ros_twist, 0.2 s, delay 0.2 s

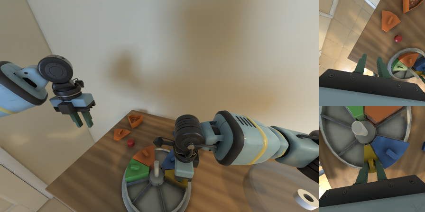R 389 -28 67, 1 1 -100, 100 0 1, 22. L 449 350 199, 0 0 -100, 15 -99 0, 31. Base. Camera 182 14 477, 84 13 -53, 15 -99 0

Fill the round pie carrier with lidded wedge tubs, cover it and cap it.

right_twist: {linear: {x: 0.000, y: 0.000, z: 0.055}, angular: {x: 0.00, y: 0.00, z: 0.00}}
right_gripper: {position: 0.031}
left_twist: {linear: {x: 0.000, y: 0.000, z: 0.000}, angular: {x: 0.00, y: 0.00, z: 0.00}}
left_gripper: {position: 0.031}
cmd_vel: {linear: {x: 0.000, y: 0.000}, angular: {z: 0.00}}
